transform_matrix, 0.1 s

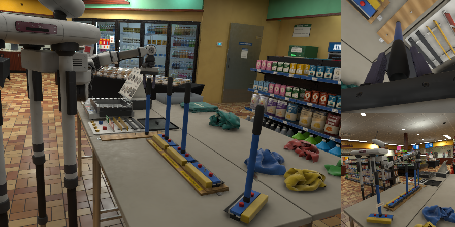R 785 78 334, 1 0 -100, -59 80 0, 46. Base. Camera -419 -1160 583, 73 64 -24, 66 -74 6
matrix: -0.804 -0.594 0.006 0.785 -0.594 0.804 0.002 0.078 -0.006 -0.002 -1.000 0.334; gripper: 0.046
base: 0.000 0.000 0.000

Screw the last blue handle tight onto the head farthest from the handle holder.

matrix: -0.804 -0.594 0.004 0.786 -0.594 0.804 0.004 0.078 -0.006 0.001 -1.000 0.334; gripper: 0.006
